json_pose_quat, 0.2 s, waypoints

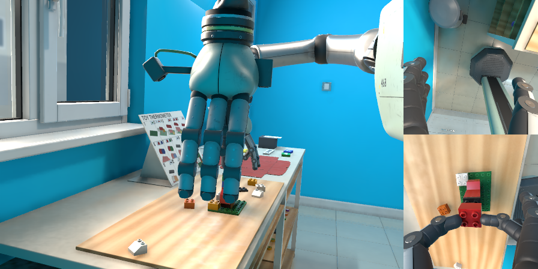R 462 -417 160, 9 -1 -100, -99 9 -9, 25, tips 0 -22 130, 23 79 145, 0 21 130, -23 77 145. L 395 289 279, 0 0 -100, 0 -100 0, 126, tips 0 76 145, 23 -74 147, 0 -74 147, -23 -74 147. Base. Camera 332 716 373, 20 -97 -12, -98 -21 5
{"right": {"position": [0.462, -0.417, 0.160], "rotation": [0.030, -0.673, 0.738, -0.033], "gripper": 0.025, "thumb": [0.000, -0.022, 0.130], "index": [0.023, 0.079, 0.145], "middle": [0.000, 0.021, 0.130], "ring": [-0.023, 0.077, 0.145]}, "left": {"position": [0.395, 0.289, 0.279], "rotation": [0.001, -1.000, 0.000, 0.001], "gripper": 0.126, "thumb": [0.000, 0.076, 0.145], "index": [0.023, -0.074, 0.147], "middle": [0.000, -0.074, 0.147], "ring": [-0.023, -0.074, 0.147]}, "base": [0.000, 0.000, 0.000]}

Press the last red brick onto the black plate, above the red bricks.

{"right": {"position": [0.462, -0.416, 0.153], "rotation": [0.052, -0.671, 0.738, -0.059], "gripper": 0.010, "thumb": [0.000, -0.001, 0.116], "middle": [0.000, -0.007, 0.113], "ring": [-0.023, 0.078, 0.145]}, "base": [0.000, 0.000, 0.001]}
